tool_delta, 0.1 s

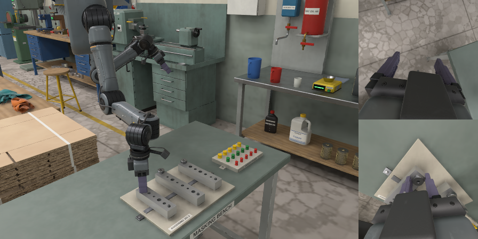R -144 644 908, 0 100 0, -15 0 99, 36. L -87 441 1844, 54 82 16, 28 0 -96, 94. Base. Camera 1526, -1 39 92, 100 2 0

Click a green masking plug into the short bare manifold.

R500500491 L500500500 B500500500
